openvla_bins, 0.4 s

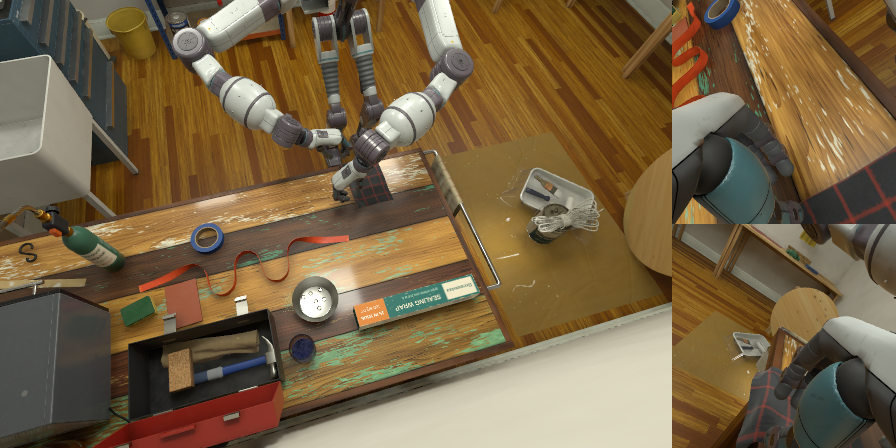R 2 -270 1383, 27 39 88, 95 -28 -16, 31, tips 22 32 153, 30 83 155, 6 83 154. L 57 -118 1310, 27 38 88, 91 -39 -11, 29, tips 22 -33 153, 30 -83 155, 6 -83 155. Base. Camera 1192, 0 -44 -90

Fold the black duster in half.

129 128 128 128 128 128 66 128 128 128 128 128 128 128 128 128 128 128 128 128 128 128 64 128 128 128 128 128 128 128 128 128 128 128 128
